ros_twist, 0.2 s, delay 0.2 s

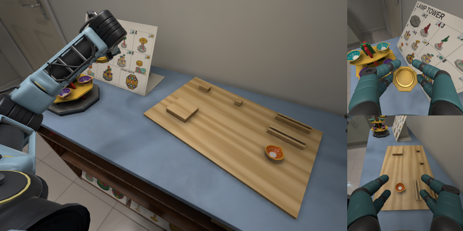R 544 -204 1037, 21 79 -57, 97 -26 0, 64, tips 19 -40 131, 19 40 131, -19 40 131, -19 -40 131. L 533 543 1027, 39 73 -56, 88 -47 1, 20, tips 19 21 129, 19 -16 128, -19 -31 131, -19 31 131. Base. Head 27 45. Camera 126 37 1295, 63 32 -71, 45 -89 0

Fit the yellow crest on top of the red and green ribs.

right_twist: {linear: {x: 0.000, y: 0.002, z: 0.000}, angular: {x: 0.00, y: 0.00, z: 0.00}}
right_gripper: {position: 0.065}
right_thumb: {thumb_x: 0.000, thumb_y: 0.000, thumb_z: 0.000}
right_index: {index_x: 0.000, index_y: 0.000, index_z: 0.000}
right_middle: {middle_x: 0.000, middle_y: 0.000, middle_z: 0.000}
right_ring: {ring_x: 0.000, ring_y: 0.000, ring_z: 0.000}
left_twist: {linear: {x: -0.094, y: 0.218, z: 0.019}, angular: {x: 0.03, y: -0.02, z: 0.58}}
left_gripper: {position: 0.020}
left_thumb: {thumb_x: 0.000, thumb_y: 0.000, thumb_z: 0.000}
left_index: {index_x: 0.000, index_y: 0.000, index_z: 0.000}
left_middle: {middle_x: 0.000, middle_y: 0.000, middle_z: 0.000}
left_ring: {ring_x: 0.000, ring_y: 0.000, ring_z: 0.000}
cmd_vel: {linear: {x: 0.000, y: 0.000}, angular: {z: 0.00}}
head: {pan: 0.00, tilt: 0.00}
